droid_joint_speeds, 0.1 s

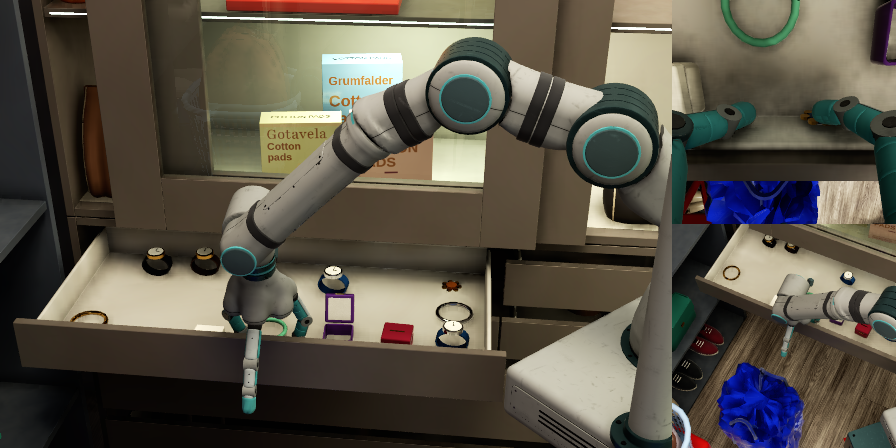R joints -37 47 15 74 -11 44 -149, 598 310 37, 10 -10 -99, -96 -26 -7, 126, tips 0 -41 179, 36 20 179, -118 68 159. Camera -565 1025 1017, 71 -53 -48, -60 -80 -1

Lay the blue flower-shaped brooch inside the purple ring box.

[-0.01, 0.00, 0.01, 0.01, 0.00, -0.01, 0.01, 0.32, 0.000, 0.000, 0.000, -0.011, 0.005, -0.009, 0.000, 0.000, 0.000]
